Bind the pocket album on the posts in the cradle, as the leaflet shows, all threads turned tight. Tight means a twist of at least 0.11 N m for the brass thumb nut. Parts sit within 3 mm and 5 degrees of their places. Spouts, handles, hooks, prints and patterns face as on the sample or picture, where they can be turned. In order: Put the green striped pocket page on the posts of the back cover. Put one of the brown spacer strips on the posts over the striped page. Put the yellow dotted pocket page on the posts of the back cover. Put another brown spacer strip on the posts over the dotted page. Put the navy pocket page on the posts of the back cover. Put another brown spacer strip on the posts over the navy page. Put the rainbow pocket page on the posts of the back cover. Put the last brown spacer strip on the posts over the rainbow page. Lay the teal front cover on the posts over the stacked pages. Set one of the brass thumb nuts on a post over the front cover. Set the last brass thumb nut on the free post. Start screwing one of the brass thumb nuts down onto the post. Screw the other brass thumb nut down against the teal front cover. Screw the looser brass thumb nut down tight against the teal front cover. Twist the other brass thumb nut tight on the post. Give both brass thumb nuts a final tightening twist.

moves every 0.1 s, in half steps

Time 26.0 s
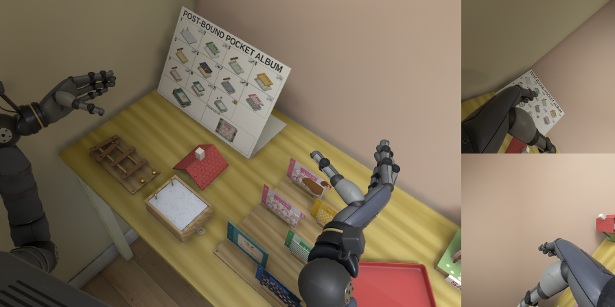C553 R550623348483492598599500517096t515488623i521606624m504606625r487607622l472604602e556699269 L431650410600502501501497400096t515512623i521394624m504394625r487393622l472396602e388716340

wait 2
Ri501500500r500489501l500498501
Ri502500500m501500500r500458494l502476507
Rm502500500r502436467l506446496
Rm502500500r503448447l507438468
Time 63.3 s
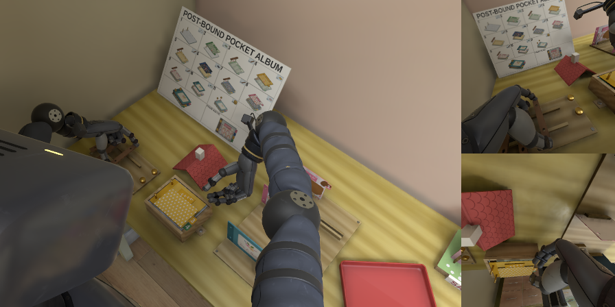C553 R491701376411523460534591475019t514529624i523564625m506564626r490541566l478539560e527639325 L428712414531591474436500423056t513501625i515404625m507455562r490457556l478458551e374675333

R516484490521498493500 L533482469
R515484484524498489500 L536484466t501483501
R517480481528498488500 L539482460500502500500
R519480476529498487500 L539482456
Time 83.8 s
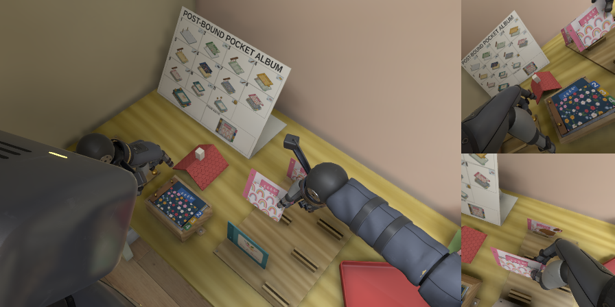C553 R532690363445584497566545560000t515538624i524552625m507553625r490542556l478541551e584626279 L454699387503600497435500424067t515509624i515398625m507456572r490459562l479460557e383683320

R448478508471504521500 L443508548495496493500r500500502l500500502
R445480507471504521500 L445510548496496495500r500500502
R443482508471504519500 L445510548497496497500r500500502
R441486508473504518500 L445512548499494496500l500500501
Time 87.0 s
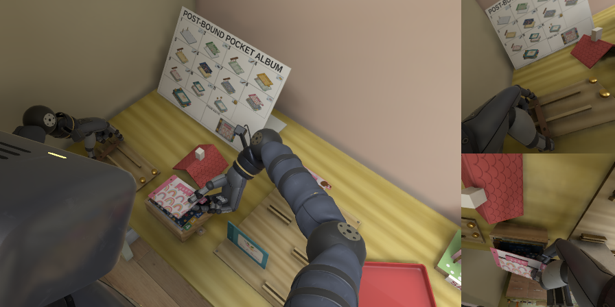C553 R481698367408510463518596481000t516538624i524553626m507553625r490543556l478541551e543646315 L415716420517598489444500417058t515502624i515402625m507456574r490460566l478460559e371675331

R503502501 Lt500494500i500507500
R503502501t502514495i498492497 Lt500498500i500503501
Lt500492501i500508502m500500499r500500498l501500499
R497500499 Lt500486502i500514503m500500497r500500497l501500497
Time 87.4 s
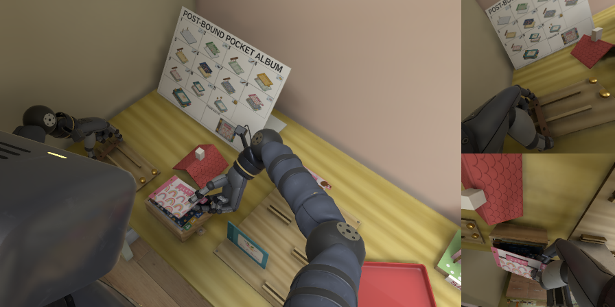C553 R481698367408510463518596481000t516538624i524553626m507554625r490543556l478541551e543646315 L415716420517598489444500417057t515501624i515403625m507456574r490460566l479461559e371675331

Lt501484501i501515502
R499500498 Lt501484501i501516502m500500497r500500497
R501500497 Li501516501m500500497r500500497l500500498
R504500499 Lm500500497l500500498
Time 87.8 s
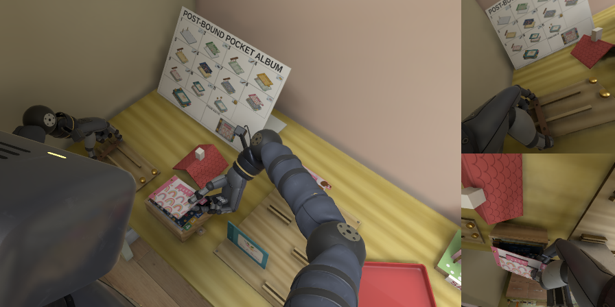C553 R481699367408510463518596481000t516538624i524553626m507554625r490543556l478541551e543646315 L415716420517598489444500417055t515500625i515404626m507456569r490460561l479460556e371675331

R503500501499500498500 Lm500500497r500500497l500500498
R501500502497500497500 Lm500500497r500500497l500499498
R497500503497500497500
R496500501497500497500 Lm500500497r500499498l500499498
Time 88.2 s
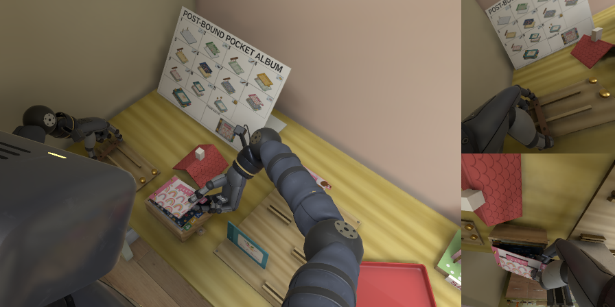C553 R481699367408511463520596479000t516538624i524553626m507554625r490543556l478541551e542646316 L415716420517598489444500417055t515500625i515404625m507456566r490460559l479460554e371675331

R497502499497500497500
R499502498497500497500
Lm500499498r499499499l500499498
hold
R500500500
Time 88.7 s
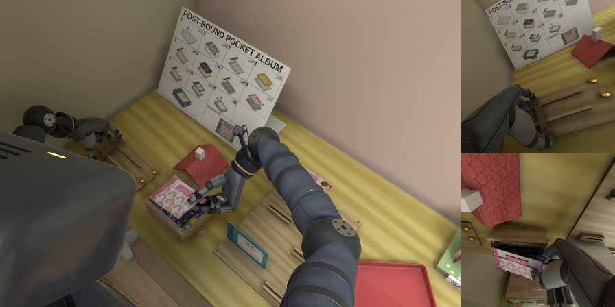C553 R481699367408512463522595477000t516538624i524553626m507554625r490543556l478541551e542645316 L415716420517598489444500417055t515500625i515404625m507456563r490459557l478459551e371675331

Lr500498499
hold
hold
R502500499t501510496i498494498m499496498
Rt500503499i499498499m500499499
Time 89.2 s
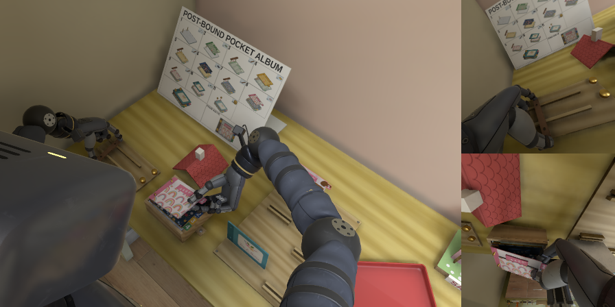C553 R481699367408512463522595477000t516538624i524553626m507554625r490543556l478541551e542645316 L415716420517598489444500417055t515500625i515404625m507455563r490457556l478458551e371675331

Rt500499500i500501500m500501500
R500498500t500498500i500502500m500502500
Rt500497500i500504500m500503500
Rt500496500i500504500m500504500
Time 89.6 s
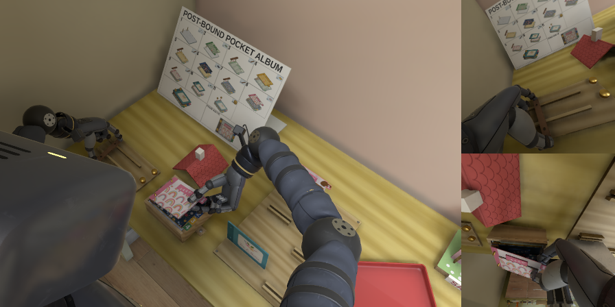C553 R481699367408512463522595477005t515536624i524555626m507556625r490543556l478541551e542645316 L415716420517598489444500417055t515500625i515404625m507455563r490457556l478458551e371675331

Rt500494500i500508500m500507500r500500503l500500503
Rt500496500r500499503l500499503
Rr500498507l501498506
Rr500499503l500499504
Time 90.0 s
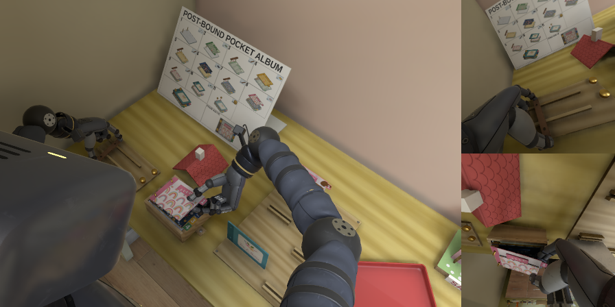C553 R481699367408512463522595477016t515531624i524562626m507562625r490542558l478541554e542645316 L415716420517598489444500417055t515500625i515404625m507455563r490457556l478458551e371675331

Rl500500503
Rr500500502l500500502
R502498499r500501503
R506498500
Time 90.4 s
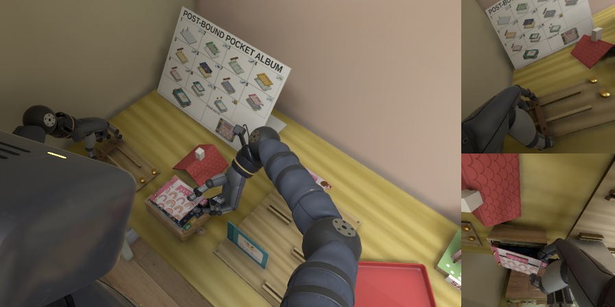C553 R481699367408512463522595477017t515531624i524563626m507563625r490541564l478540558e542645316 L415716420517598489444500417055t515500625i515404625m507455563r490457556l478458551e371675331

R510500498r500500502l501500501
R514502497
R518504498e508492499
R518504498r500499501l500499501 L500494500
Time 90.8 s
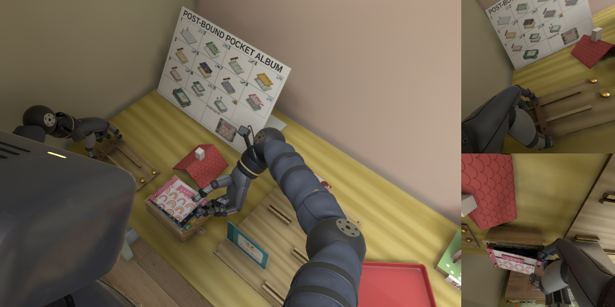C553 R484699367408512463522595477017t515531624i524563626m507563625r490541565l479540559e543644316 L415716420517598489444500417055t515500625i515404625m507455563r490457556l478458551e371675331

R518506498 L501486497
R518510498 L508480493
R518510498 L518480485500502500500
R516510498 L531482474500504500500
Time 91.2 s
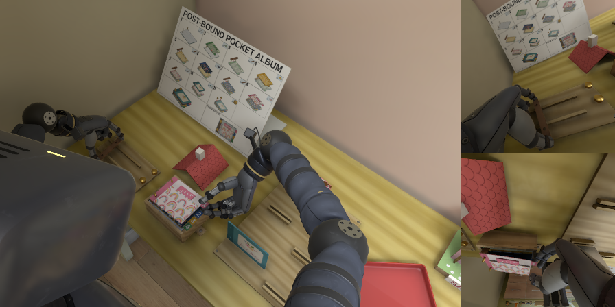C553 R488701367408512463522595477017t515531624i524563626m507563625r490540566l478539560e544644315 L418712418517598489443500418055t515500625i515404625m507455563r490457556l478458551e371675330

R516510498 L542484464500504500500
R516512496 L546484458500504500500
R516512496t500499500i500501499m500502500 L545484460500504500500
R516510496 L545484460497504499500
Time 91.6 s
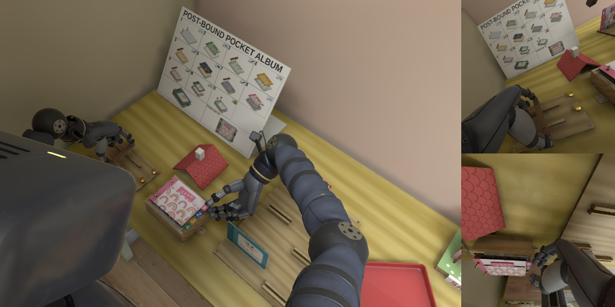C553 R492704366408512463521595477018t515530624i524563625m507564625r490540566l478539560e544645315 L428708410516598488441500420055t515500625i515404625m507455563r490457556l478458551e372676326

R516502498i500501500 L545484460497504499500e515512484
R525482497505500496500 L545484460500504500500
R537460495514500493500 L545484460500504500500
R553450481524502489500 L547484460500504500500
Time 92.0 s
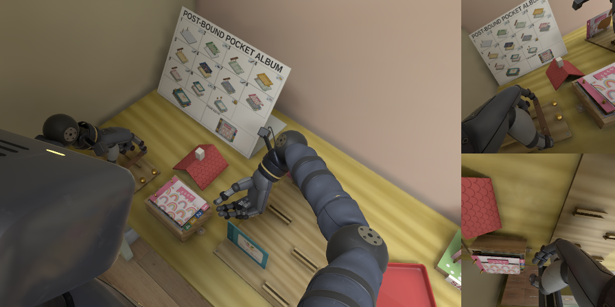C553 R498699365408518464525595484020t515530624i524564626m507565625r490540566l478539560e551643312 L437705401516598487438500421055t515500625i515404625m507455563r490457556l478458551e375679323

R562448467529502487500 L547484460500504500500
R570454451531502487500 L547484460500504500500
R568464441532500488500e592466407 L545484460500504500500
R562476437532500488500 L545486460500504500500
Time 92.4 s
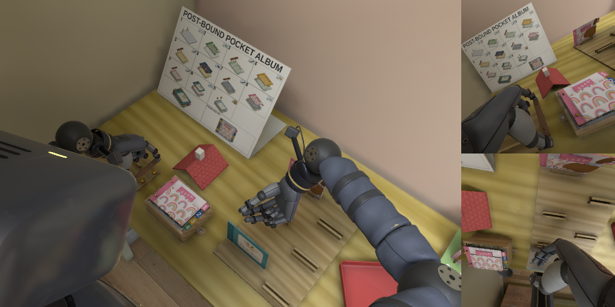C553 R513691355411535472535594506020t515530624i524564626m507565625r490540566l478539560e572636294 L448702392516598487436500423055t515500625i515404625m507455563r490457556l478458551e378681321

R553486436531500487500 L545486460500504500500
R547492441531502487500 L545486460500504500500
R542496445531502487500 L545488460499506498500
R535500449529500487500 L537492467499506498500
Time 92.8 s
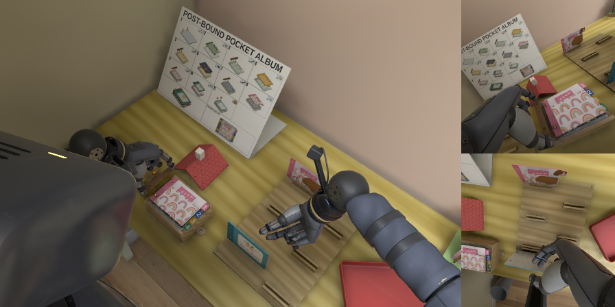C553 R523690342415550484545585527020t515530624i524564626m507565625r490540566l478539560e584632272 L457699384516598487433501425055t515500625i515404625m507455563r490457556l478458551e382683319

R529502456531500487500 L528498477500506500500
R522506462531502487500 L515500488
R518508466531502487500
R514510469531500487500
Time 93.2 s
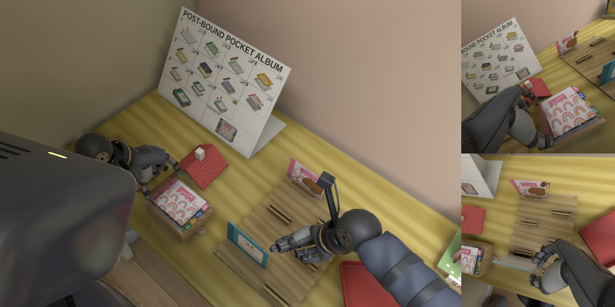C553 R528691336420560496552573544020t515530624i524564626m507565625r490540566l478539560e588629255 L460699381515598486432500427055t515500625i515404625m507455563r490457556l478458551e384683319

R511510473531502487500
R508510476531502487500
R505512479531502487500
R502514482531502487500
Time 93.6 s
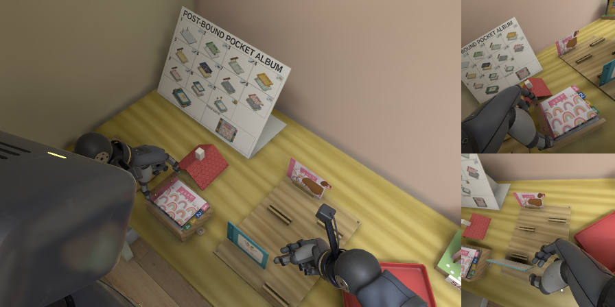C553 R530694331427567514560553560020t515530624i524564626m507565625r490540566l478539560e588627242 L460699381515598486432500427055t515500625i515404625m507455563r490457556l478458551e384683319

R501514485531502487500
R498514488531502487500
R497516491533502484500
R496516495533502484500
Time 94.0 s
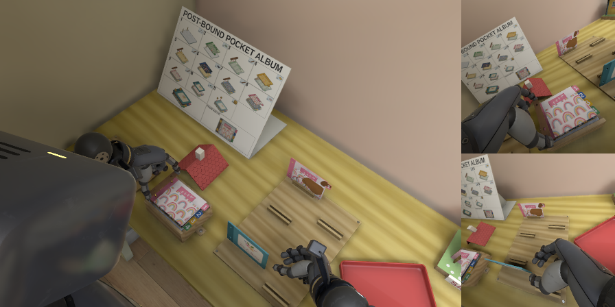C553 R530698329435570531566530569020t515530624i524564626m507565625r490540566l478539560e585629233 L460699381515598486432500427055t515500625i515404625m507455563r490457556l478458551e384683319

R492516496533502486500e487524477
R490516497533502486500
R491514499531502487500
R491512499526500489500
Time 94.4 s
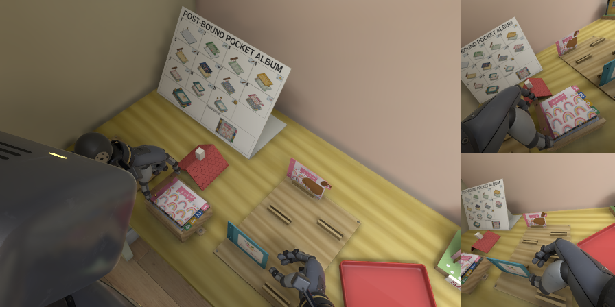C553 R529701329441567546568510573020t515530624i524564626m507565625r490540566l478539560e582635228 L460699381515598486432500427055t515500625i515404625m507455563r490457556l478458551e384684319

R494510500520500491500
R498504501513500495500
R500500500
hold
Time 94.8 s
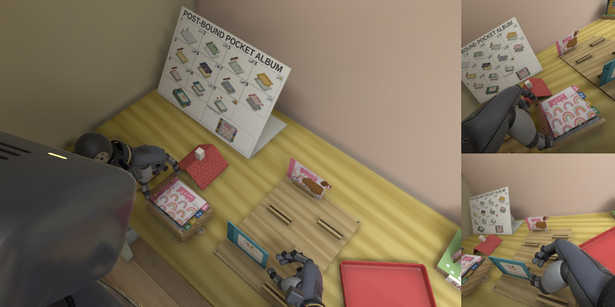C553 R528702329444564552568500573020t515530624i524564626m507565625r490540566l478539560e580639226 L460699381515598486432500427055t515500625i515404625m507455563r490457556l478458551e384684319

hold
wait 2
R496504506 L500504500501500502500
R491506510 L499506498
R488508513 L500508500503500501500
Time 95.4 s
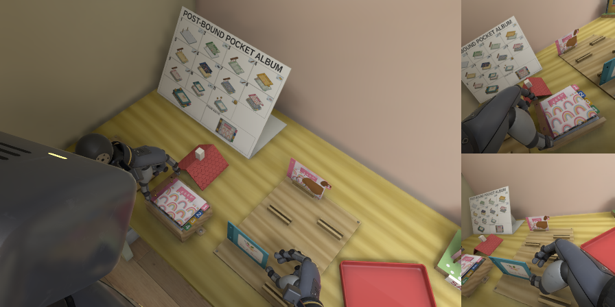C553 R527703330444564552568500573020t515530624i524564626m507565625r490540566l478539560e579641227 L460700381514598487432500427055t515500625i515404625m507455563r490457556l478458551e384684319

R484510514499502498500 L500508500503500501500e505502492
R481512518 L499508498501500502500
R483512517 L499508498
R486510514 L500506500
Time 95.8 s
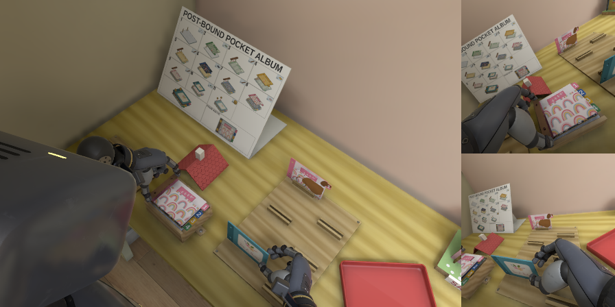C553 R523705333445565552569500573020t515530624i524564626m507565625r490540566l478539560e578646230 L460701381514598488432500427055t515500625i515404625m507455563r490457556l478458551e384684318

R491506510t500504500i500495500m500496500 L501504502
R496504506i500494500m500495500 L498504501
Rt500504500i500494500m500495500
Rt500504500i500494499m500495500 L497504499
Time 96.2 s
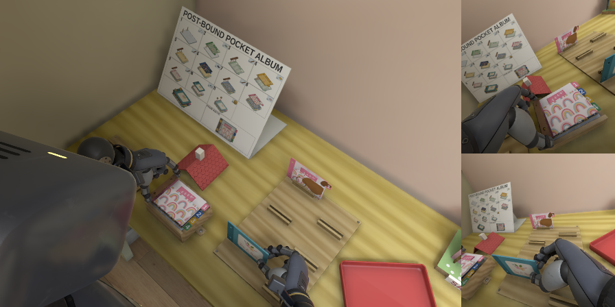C553 R522706335445565552569500573010t515534624i524558626m507560625r490540566l478539560e577648232 L460702381514598488432500427055t515500625i515404625m507455563r490457556l478458551e384684317

Ri500494500m500495500 L499504498
Rt500503500i500494500m500495500 L502504499
Rt500504500i499495500m500495500 L504504499
Rm500495500 L503504501
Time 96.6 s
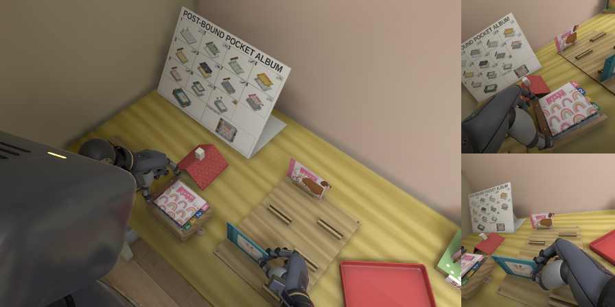C553 R522706335445565552569500573002t515536624i524553626m507554625r490540566l478539560e577648232 L460703381514598488432500427055t515500625i515404625m507455563r490457556l478458551e384684317

Rt499500500m500499500 L501504502
Rt500505498i499496498m499498498r500500499l501500499 L499504503
Rt501511496i499494497m499496497r500500497l501500497 L496504501
Rt502514495i498493497m499495497 L497502499
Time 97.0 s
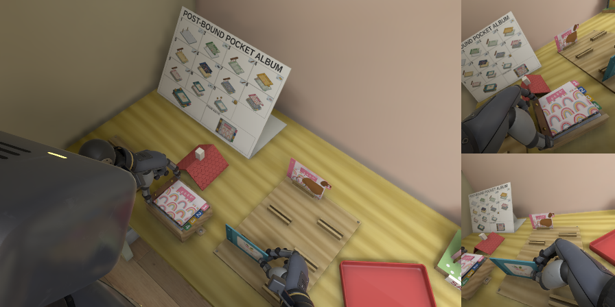C553 R522706335445565552569500573000t515538624i524551625m506553625r490540564l479539558e577648232 L460704382514598488432500427055t515500625i515404625m507455563r490457556l478458551e384684317

Rr500500497
Rm500494498r500500497l501501497 L502500499
hold
Rr500500497
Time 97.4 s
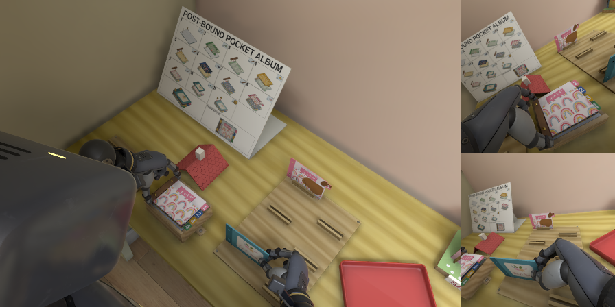C553 R522706335445565552569500573000t515538624i523551625m507552625r490540561l479540555e577648232 L460704381514598488432500427055t515500625i515404625m507455563r490457556l478458551e384684317

Rm499495497r500500497l500500498
hold
Rt501513496r500501497l500500498 L500496500497500499500
L498494501492500496500
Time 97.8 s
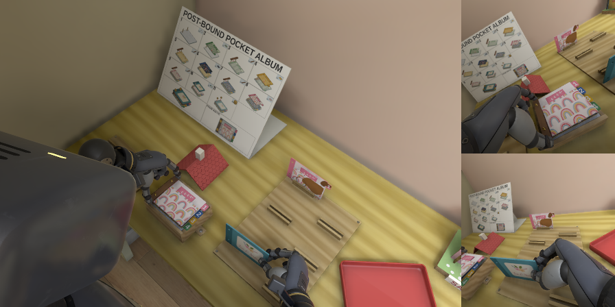C553 R522706335445565552569500573000t515538624i523551625m506552625r490541558l479540553e577648232 L460704381514598486432500427055t515500625i515404625m507455563r490457556l478458551e384684317

L498490501486498497500
Rr499501499l500501499 L499486503483498495500
L499486503483498493500
L497486503483498493500
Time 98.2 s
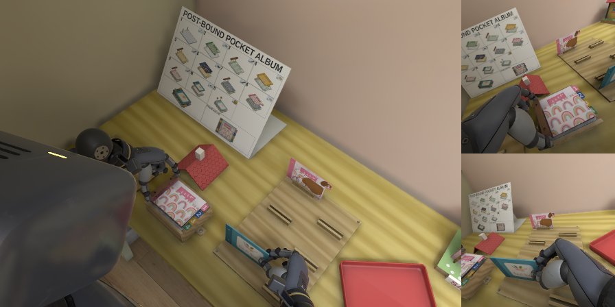C553 R522706335445565552569500573000t515539624i523551625m506552625r490542557l479540552e577648232 L460701381518595476433494426055t515500625i515404625m507455563r490457556l478458551e385684320

Rr500502499l500501499 L498488501485500495500
L498492501488500496500
L500500500
L502506499
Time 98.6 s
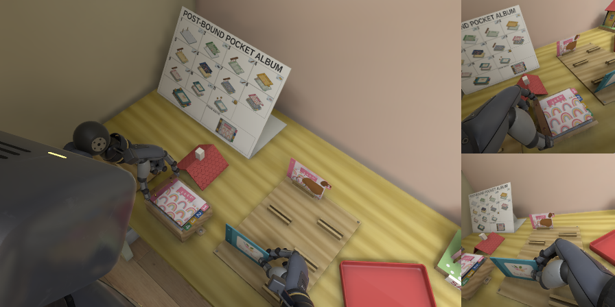C553 R522706335445565552569500573000t515539624i523551625m506552625r490543556l478541551e577648232 L460700381521592468433490427055t515500625i515404625m507455563r490457556l478458551e386683323

L502506499
L500504500
L498504501
L496504501
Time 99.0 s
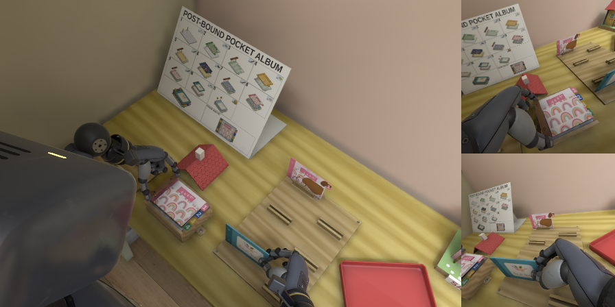C553 R522706335445565552569500573000t515539624i523551625m506552625r490543556l478541551e577648232 L460701381521592468433490427055t515500625i515404625m507455563r490457556l478458551e386684322

L497504499
L499504498
L501504497
L501506497
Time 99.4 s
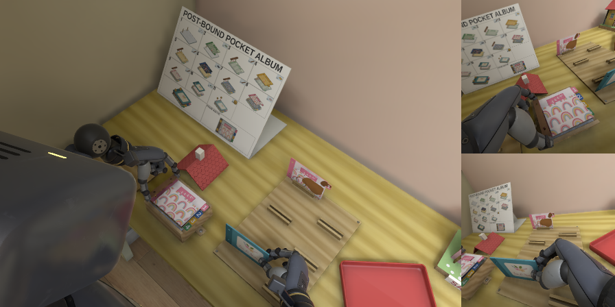C553 R522706335445565552569500573000t515539624i523551625m506552625r490543556l478541551e577648232 L460701381521593468433490427055t515500625i515404625m507455563r490457556l478458551e386684322

L502508499
L501506502
L499504503
L498502501
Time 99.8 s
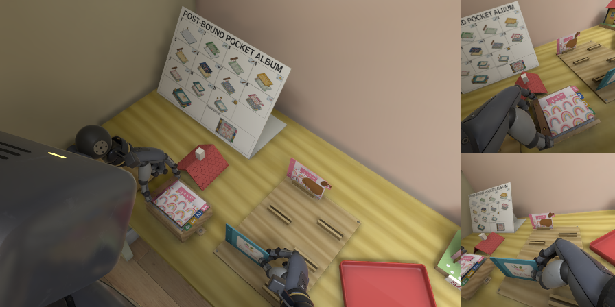C553 R522706335445565552569500573000t515539624i523551625m506552625r490543556l478541551e577648232 L460703381521592468433490427055t515500625i515404625m507455563r490457556l478458551e386684321

hold
hold
hold
R499488498 Lt500492501i500508501
R498474501498500501500 Lt500499500i500500501
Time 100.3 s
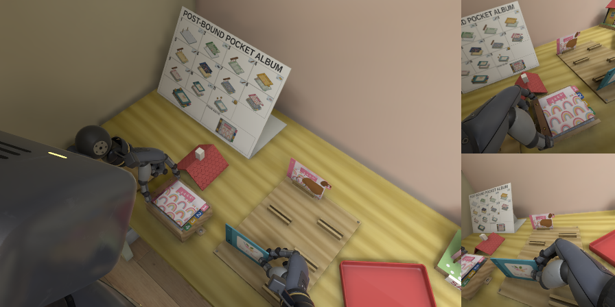C553 R522704335445565552569500573000t515539624i523551625m506552625r490543556l478541551e577647232 L460703381521593468433490427056t515501625i515403625m507455563r490457556l478458551e386684321

R496464506493500505500 Lt500502500i500499500
R491460510487502511500 Lt500503500i500498500
R485458516480504516500 L500492500t500504500i500497500
R479462518474504518500 L500484500t500501500i501500500
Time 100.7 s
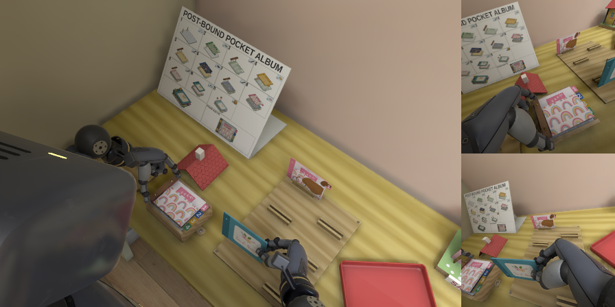C553 R519696337440565546570514570000t515539624i523551625m506552625r490543556l478541551e580644236 L460702381521593468433490427062t515505625i515399625m507455563r490457556l478458551e386684321

R474466522473502520500e518484555 L495480504504508501500t500505500i500497500m500501504r500501502l500501501
R472470523471502521500 L491480510510516503500m500501506r500502506l501502505
R471474525471504521500 L485482516514520503500r500501504l500502504
R469476526471504521500 L479484518514524503500m500500506r500503504l501501506
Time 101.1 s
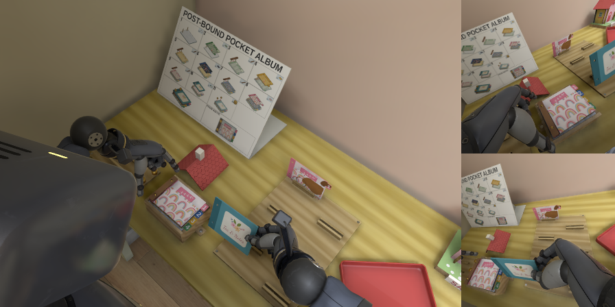C553 R513690342431564534567539563000t515539624i523551625m506552625r490543556l478541551e583642248 L457698384515595473425494435067t515509624i515397625m507456568r490459561l478460555e384682326

R470480528471504521500 L474486522517526505500m500500506r500502504
R468484529473504520500 L473488525517528505500l501500504
R466488529473504520500 L473490525517528505500l500500502
R466490529471504521500 L473492525517526505500r500500502
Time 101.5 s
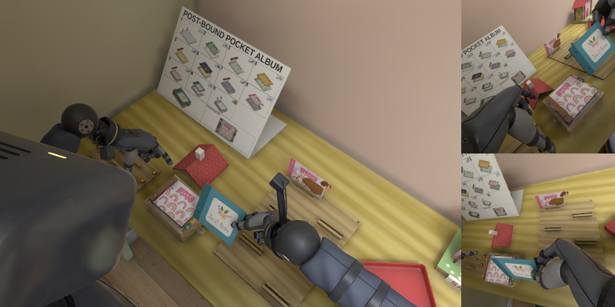C553 R506686347423559525562558553000t515539624i523551625m506552625r490543556l478541551e582643262 L452696389508598482414498449067t515509624i515397625m507456574r490461564l479461559e378678332

R466494529471504521500e488500562 L473494525516526503500r500499501
R465498527474504522500e485500559 L473496525516528503500r500499501
R463500528474504522500e481506554 L474498522517528505500r500499501
R466502529473504520500 L477500519517526505500
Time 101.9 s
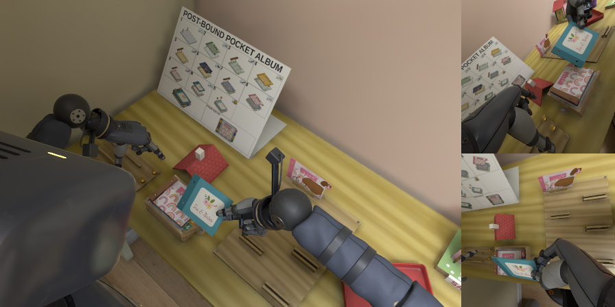C553 R498685353415550516552577537000t515539624i523551625m506552625r490543556l478541551e578644274 L446695394503600493405500468067t515509624i515397625m507456574r490460565l478460559e373674336

R468506529473502520500t500512495i499493498m500496498 L483502512512520504500
R467510527471502521500 L488504509510516503500e497496503
R467512527473504520500
R469514526473504520500
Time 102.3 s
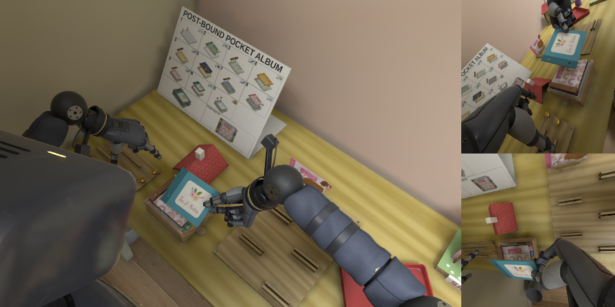C553 R490687360408537508538591516000t515538624i524551626m506553625r490543556l478541551e572646285 L443695397500600500402500479067t515509624i515397625m507456574r490460566l478460559e371672337

R470516524473504520500
R471518521473504520500
R473522520473504520500
R477522519473504520500
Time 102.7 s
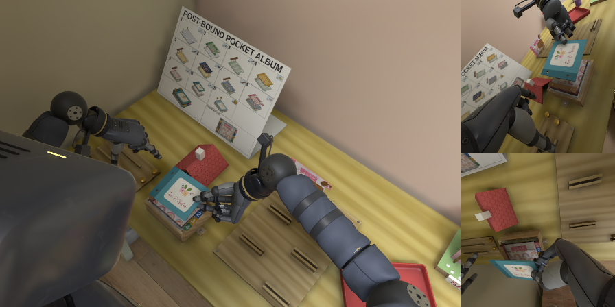C553 R484691364403524505524597495000t514538624i524551626m506553625r490543556l478541551e565651292 L443695397500600500402500479067t515509624i515397625m507456574r490460566l478460559e371672337

R482520515478504516500 L500500500
R488516509485504512500
R493508505491502505500
hold
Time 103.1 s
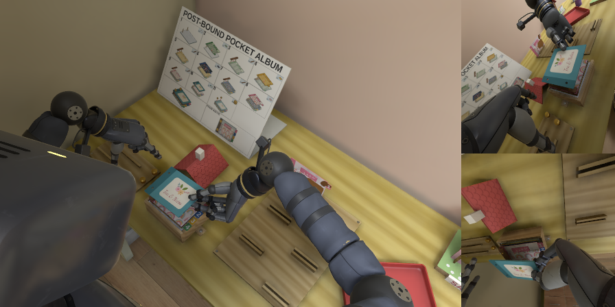C553 R481693366402517504516598485000t514538624i524551626m506553625r490543556l478541551e560654295 L443695397500600500402500479067t515509624i515397625m507456574r490460566l478460559e371672337

R500500500500500500500
R502500499
hold
hold
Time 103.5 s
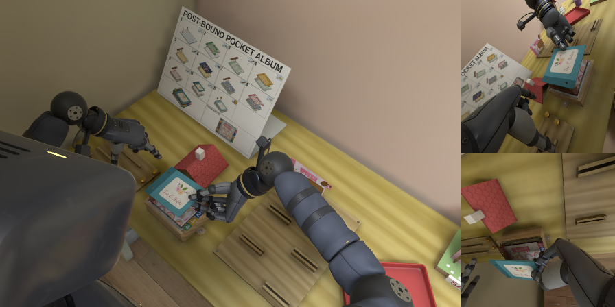C553 R481693366402517504516598485000t514538624i524551626m506553625r490543556l478541551e560654295 L443695397500600500402500479067t515509624i515397625m507456574r490460566l478460559e371672337

R503500497 L503500497495494498500t500503499i500497499
R508498493t502513496 L508500493489488493500
R512498487 L513500489484482491500t500503499
R515496484 L517500488479478489500
